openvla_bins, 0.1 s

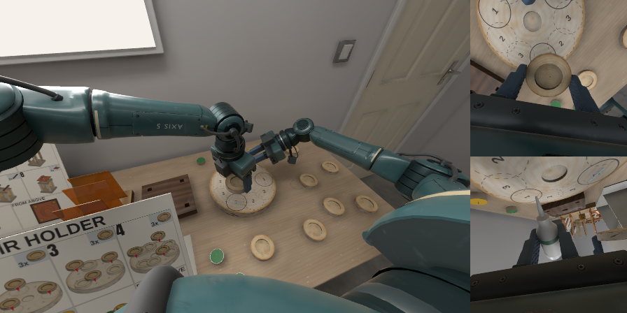R 44 10 618, -85 45 28, 10 66 -75, 29. L 6 69 502, 13 66 74, 71 46 -53, 69. Base. Head -21 42. Camera 541, 0 -75 -66

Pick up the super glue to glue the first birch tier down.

128 128 128 128 128 128 1 128 139 141 128 128 128 127 128 128 128 128 128
